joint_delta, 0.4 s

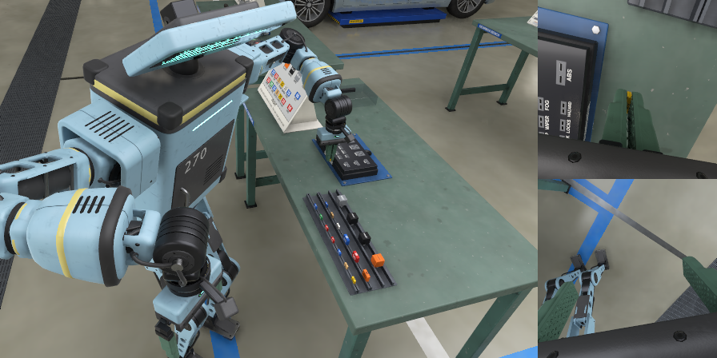R joints -2 114 20 114 112 -84 30, 372 -425 332, 0 0 -100, 0 -100 0, 110. L joints 89 91 -99 121 78 -70 -14, 307 457 102, 0 0 -100, -72 -69 0, 4. Torso joints 491. Base. Camera 633 -694 952, -34 69 -64, 88 47 4

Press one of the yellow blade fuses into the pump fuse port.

R500501500500500500500500 L480546523360568524303496 B500500500
